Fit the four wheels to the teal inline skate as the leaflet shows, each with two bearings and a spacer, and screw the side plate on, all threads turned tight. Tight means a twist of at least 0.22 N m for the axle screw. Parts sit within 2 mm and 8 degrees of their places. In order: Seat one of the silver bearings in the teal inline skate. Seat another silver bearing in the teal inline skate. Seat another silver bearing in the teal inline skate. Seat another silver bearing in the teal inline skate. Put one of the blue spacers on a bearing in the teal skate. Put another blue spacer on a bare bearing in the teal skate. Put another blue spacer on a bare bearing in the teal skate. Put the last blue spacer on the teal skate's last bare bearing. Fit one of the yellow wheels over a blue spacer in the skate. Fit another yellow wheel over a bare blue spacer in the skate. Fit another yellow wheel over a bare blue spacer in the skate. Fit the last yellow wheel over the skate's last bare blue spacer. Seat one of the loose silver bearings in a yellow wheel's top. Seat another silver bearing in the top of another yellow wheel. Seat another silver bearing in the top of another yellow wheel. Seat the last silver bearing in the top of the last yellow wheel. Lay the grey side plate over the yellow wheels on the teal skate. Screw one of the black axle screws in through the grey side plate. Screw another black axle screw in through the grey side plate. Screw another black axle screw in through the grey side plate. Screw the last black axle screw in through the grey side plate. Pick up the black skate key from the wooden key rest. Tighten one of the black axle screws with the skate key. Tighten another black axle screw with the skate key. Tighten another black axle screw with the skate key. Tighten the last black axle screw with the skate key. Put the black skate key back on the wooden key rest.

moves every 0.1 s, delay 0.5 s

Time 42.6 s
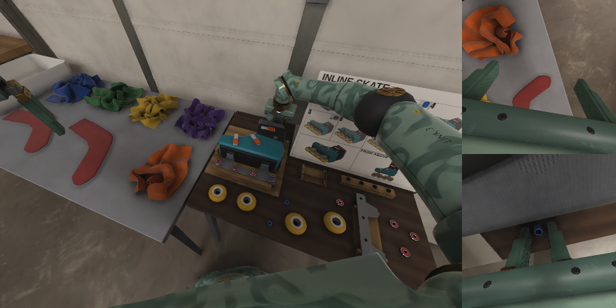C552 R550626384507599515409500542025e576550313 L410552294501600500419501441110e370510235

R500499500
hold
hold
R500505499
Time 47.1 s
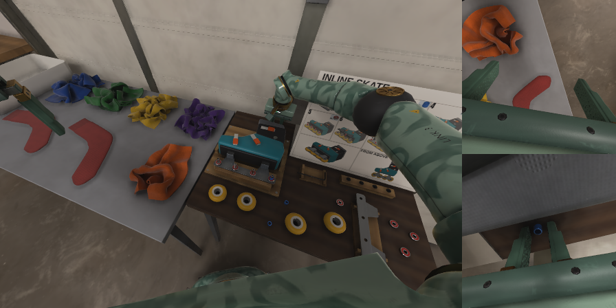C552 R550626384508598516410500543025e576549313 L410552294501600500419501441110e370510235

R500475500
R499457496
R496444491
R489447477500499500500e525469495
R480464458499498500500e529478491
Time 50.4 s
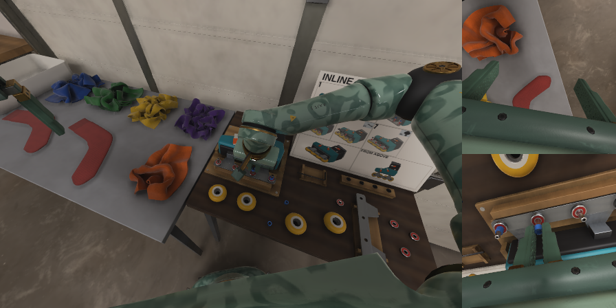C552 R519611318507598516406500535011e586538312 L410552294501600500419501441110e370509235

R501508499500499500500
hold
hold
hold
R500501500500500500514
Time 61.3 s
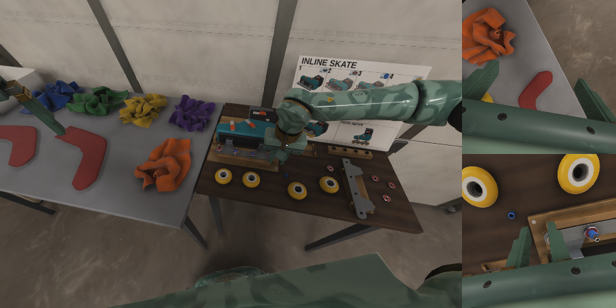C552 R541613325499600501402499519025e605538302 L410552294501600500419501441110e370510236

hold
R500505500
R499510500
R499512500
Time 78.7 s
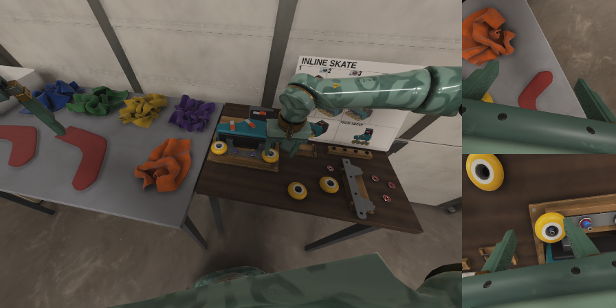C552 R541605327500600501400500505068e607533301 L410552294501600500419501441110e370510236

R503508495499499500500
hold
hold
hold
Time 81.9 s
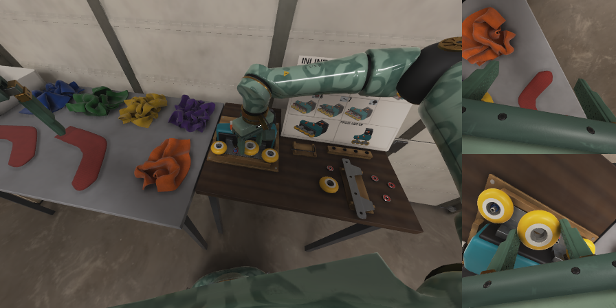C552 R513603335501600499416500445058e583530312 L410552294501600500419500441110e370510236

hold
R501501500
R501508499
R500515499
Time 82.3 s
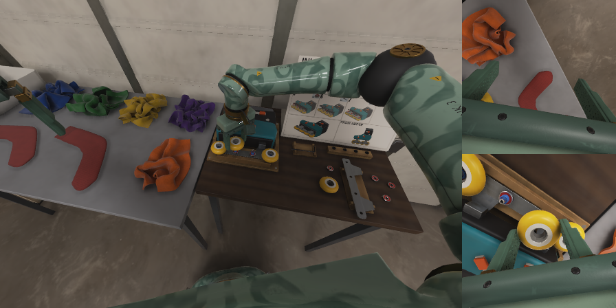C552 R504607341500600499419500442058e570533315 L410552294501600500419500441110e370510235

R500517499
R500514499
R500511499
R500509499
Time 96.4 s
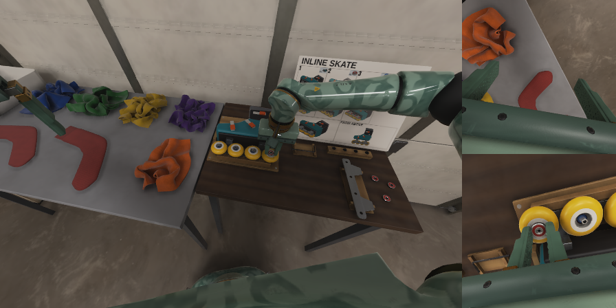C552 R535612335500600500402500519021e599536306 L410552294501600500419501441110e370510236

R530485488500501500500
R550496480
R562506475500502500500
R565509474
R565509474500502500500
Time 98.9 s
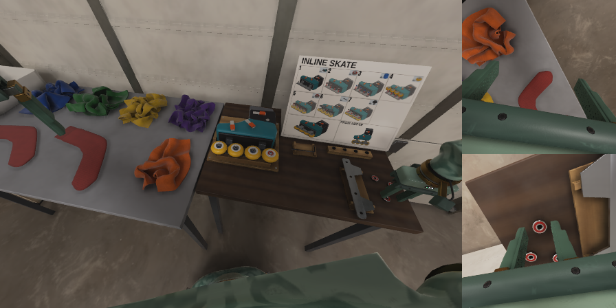C552 R627623300500600500404500528035e639539234 L410552294501600500419501441110e370510236

hold
hold
hold
R499497500
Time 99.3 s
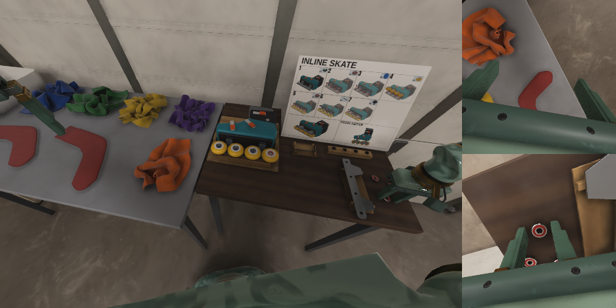C552 R627626300500600500404500528035e639539235 L410552294501600500419501441110e370510236

R492486503
R482475506
R462477514
R444486521499499500500
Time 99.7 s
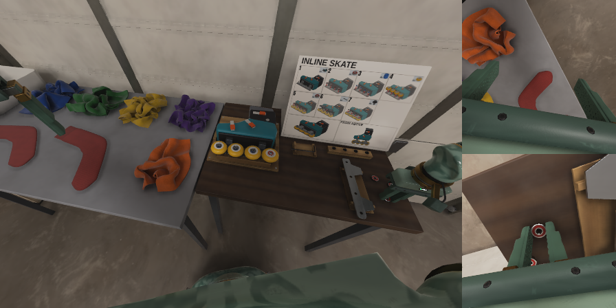C552 R627626300500600500404500528021e639539235 L410552294501600500419501441110e370510236

R435491524499498500500
R433491524
R433490523501498501500
R433489524501498501500
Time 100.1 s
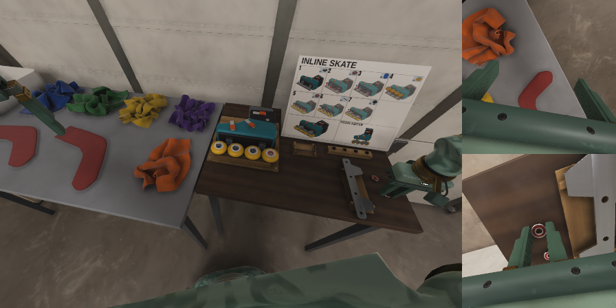C552 R622619302500600501404500528021e639538235 L410552294501600500419501441110e370510236

R434490524500498500500e473493563
R433491524500498500500
R434490524501498501500
R434490524501498501500
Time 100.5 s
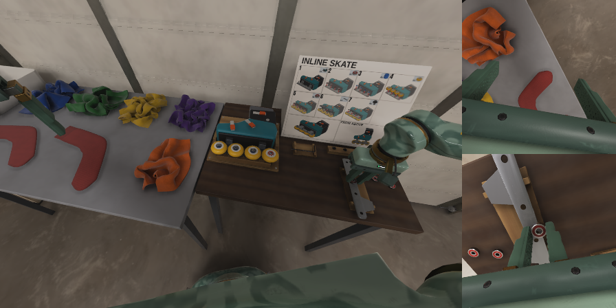C552 R595615312501600500403501526021e638537254 L410552294501600500419500441110e370510236

R434490524500498501500
R433491525500498501500
R433491524
R437491523501499501500
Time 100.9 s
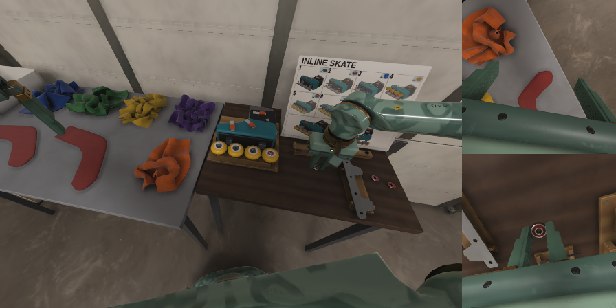C552 R566611322501600500403501523021e627535280 L410552294501600500419500441110e370510235

R452499517
R470507511
R487507506
hold
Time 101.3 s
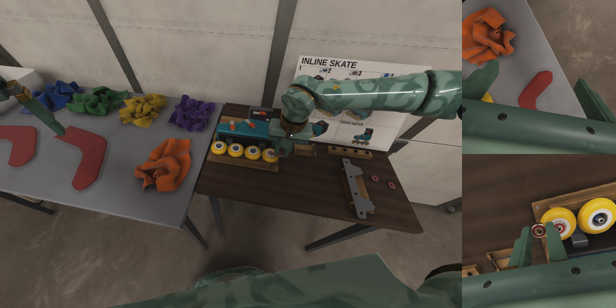C552 R538607332501600499402501520021e606534302 L410552294501600500419500441110e370510236

hold
R500499500500499500500
R500500500
hold
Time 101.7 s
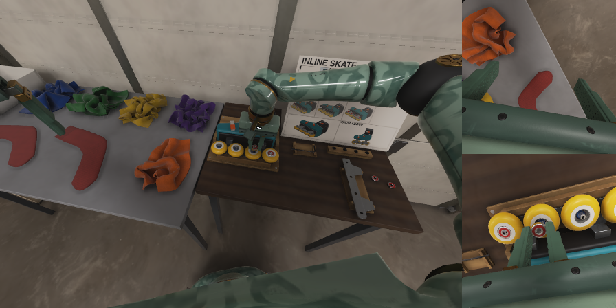C552 R520608338500600500402500520021e587535311 L410552294501600500419501441110e370510236

hold
hold
R501501499
R501504499
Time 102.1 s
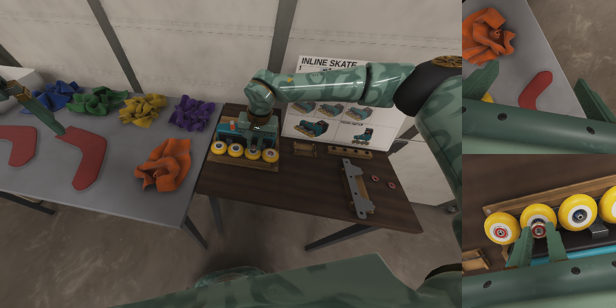C552 R520608338500600500402500519021e586536312 L410552294501600500419501441110e370510236

R501508499
R500509499
R500506500
R500503500
hold
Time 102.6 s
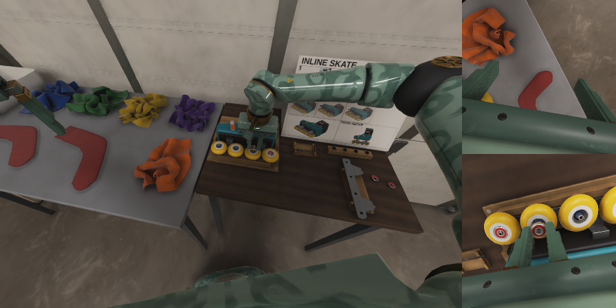C552 R520609338500600500402500519021e586536312 L410552294501600500419501441110e370510236

hold
R500499499500500500514
hold
hold
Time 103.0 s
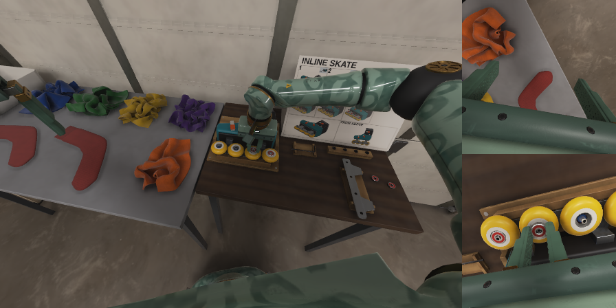C552 R520612338500600500402500519021e586538312 L410552294501600500419501441110e370510236

hold
R502498500
R510490498
R522483495500501500500
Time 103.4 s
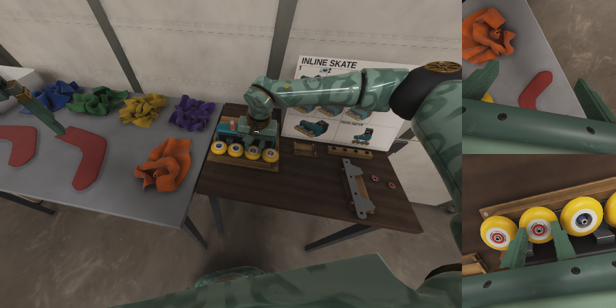C552 R520612338500600500402500519035e586538312 L410552294501600500419501441110e370510236

R541488492500503500500
R558498489500504500500
R567505487500504500500
R569506486500504500500
R568506486499505499500
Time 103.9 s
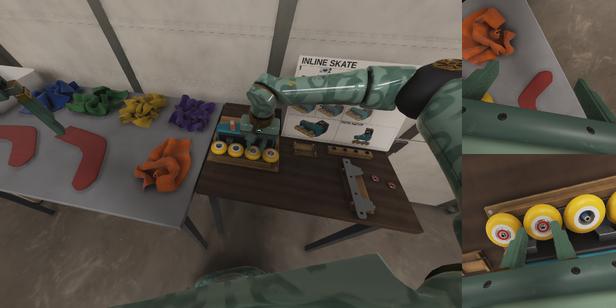C552 R523609337500600500402500519035e587537311 L410552294501600500419501441110e370510235

R567505486499506499500
R569506487499506499500
R569506487500505500500
R568506487500505500500
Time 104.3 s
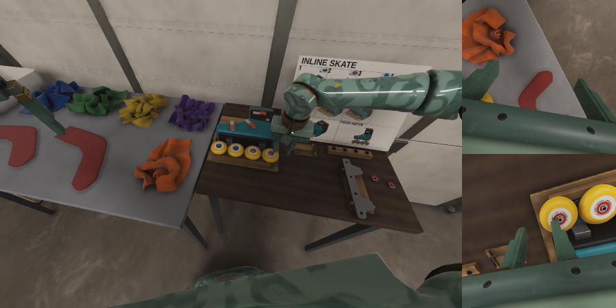C552 R547608333499600501403499524035e607534301 L410552294501600500419501441110e369510235

R568506486500506499500
R567505486499506499500
R568505487499505499500
R568506487500504499500
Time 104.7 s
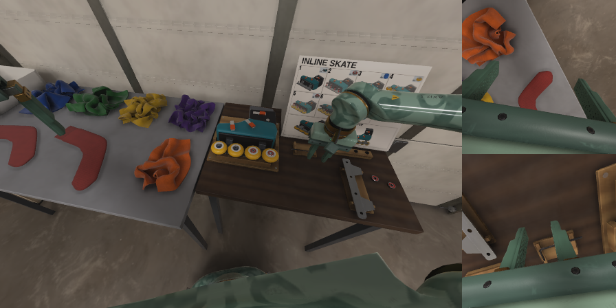C552 R576611328500600500405500532035e625535282 L410552294501600500419501441110e370510236

R564509488500504499500
R544516491500503500500
R523522496500502499500
R508517499
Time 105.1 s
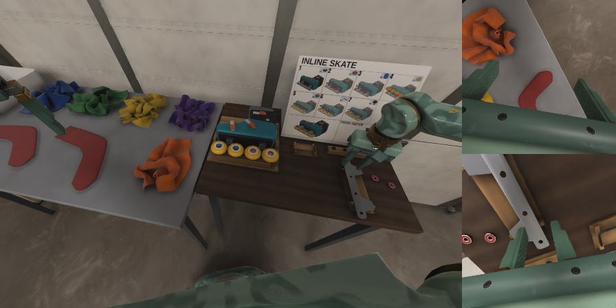C552 R604613323499600500408499540035e635537262 L410552294501600500419501441110e370510236

R502506500
hold
hold
R499507500
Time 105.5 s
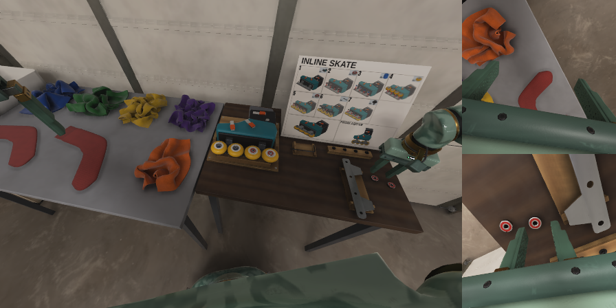C552 R626618319499600500410499544035e638537251 L410552294501600500419501441110e369510236

R499514500
R499511500
hold
hold
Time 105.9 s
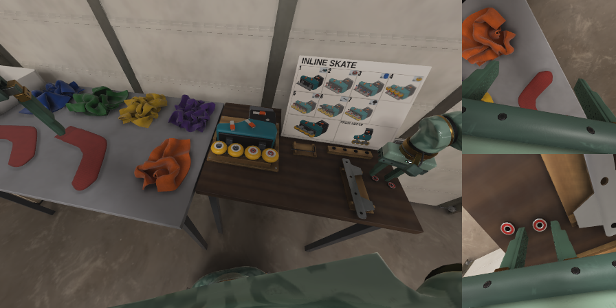C552 R627621319500600500410500544035e638537252 L410552294501600500419501441110e370510236

hold
R500500500500500501465
hold
hold
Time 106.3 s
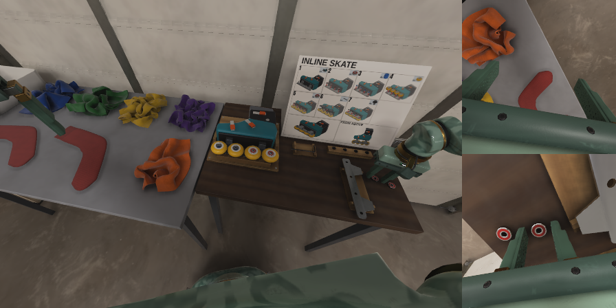C552 R627626319500600500410500544035e638538254 L410552294501600500419501441110e370510235

hold
R499497500
R493486501
R482475503
R461477507500498500500
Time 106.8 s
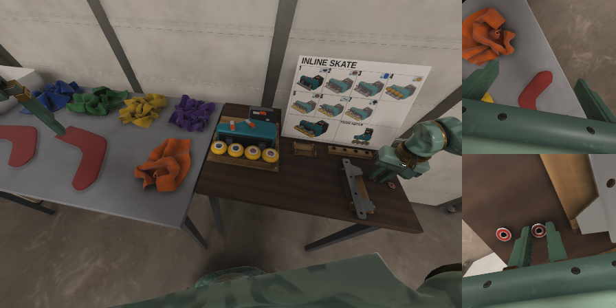C552 R627626319499600500410500545021e638538254 L410552294501600500419501441110e370510236

R442484511500497500500
R433489513500496500500
R432490513500496500500e487497540
R431490513500496500500e482494545
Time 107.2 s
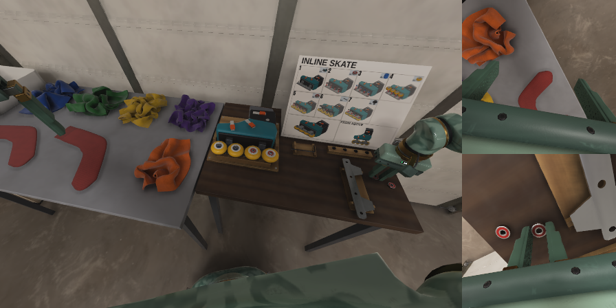C552 R625622319500600500410500545021e638538253 L410552294501600500419501441110e369510236

R432489513500495500500e478494546
R432491512500495501500e473495547
R432490513500495501500
R432489513500495501500
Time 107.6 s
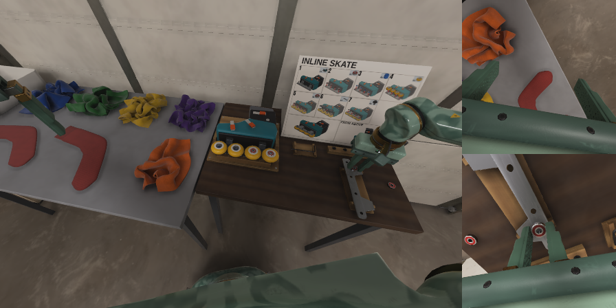C552 R601615323500600500409500540021e636537261 L410552294501600500419500441110e370510235

R432490513500495501500
R432490513500495501500
R432490513501495501500
R432490513501495500500
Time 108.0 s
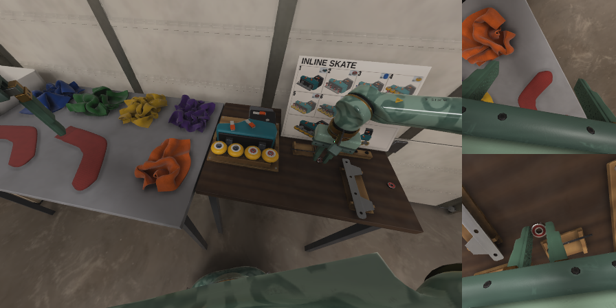C552 R572611329501600500406501534021e626535281 L410552294501600500419500441110e370509236

R432490513500496501500
R432490513500496501500
R436493512501497501500
R454506509501498501500
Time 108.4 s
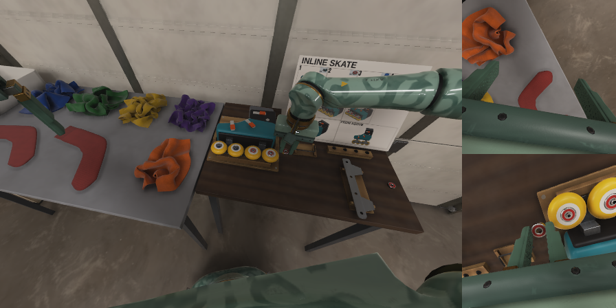C552 R543607334501600500404501527021e608533300 L410552294501600500419500441110e370509236

R475517505501498501500
R492515503
hold
hold
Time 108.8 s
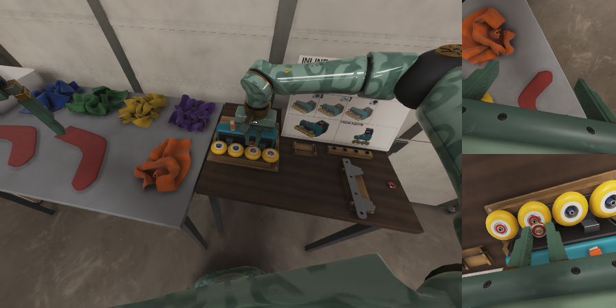C552 R515603339501600499402501521021e584532312 L410552294501600500419500441110e370509235

hold
R500502499
R500505499
R500508499
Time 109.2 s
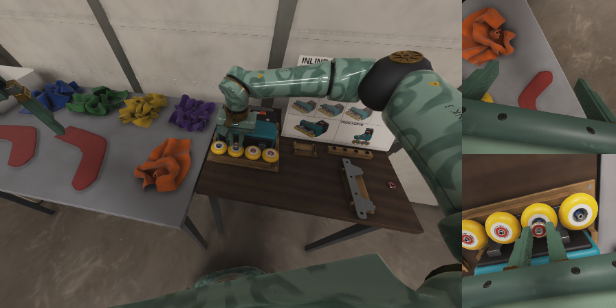C552 R504608341500600500402500519021e571535315 L410552294501600500419500441110e370510235

R500510499
R501507499
hold
hold
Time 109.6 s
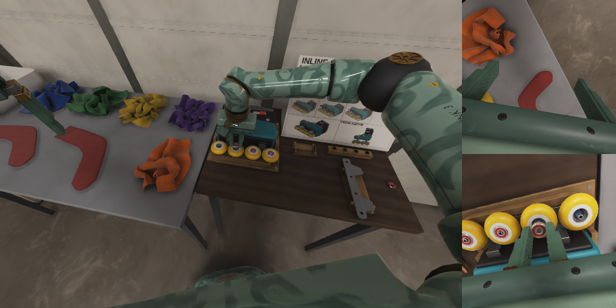C552 R504608341500600500402500519021e571536315 L410552294501600500419501441110e370510235

R500500500
hold
R500499500500500500514
hold
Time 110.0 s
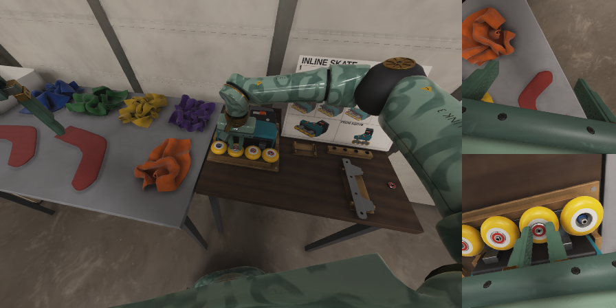C552 R505612341500600500402500519021e571538315 L410552294501600500419501441110e370510235

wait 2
R501497499
R506486498
R514475496500501500500
R535481491500502500500
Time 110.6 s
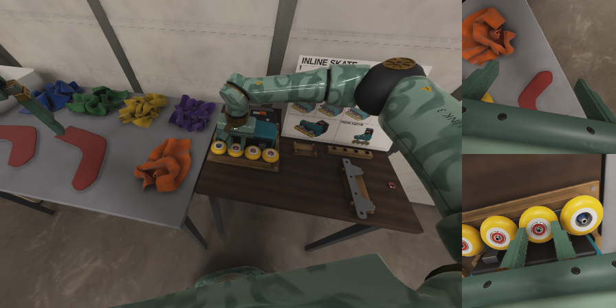C552 R504612341500600500402500519035e571538315 L410552294501600500419501441110e370510236

R555495487499503500500
R566504485499504500500
R568507484499505500500
R567508484500505499500
R567508484500505499500
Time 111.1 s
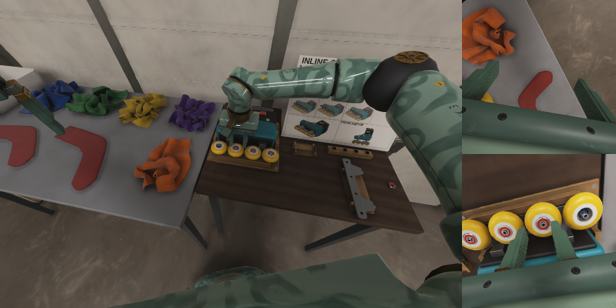C552 R507606340500600501402500520035e574534315 L410552294501600500419501441110e370510235

R568508484499505500500
R567508484499506500500
R567507484499506499500
R567507484499506499500
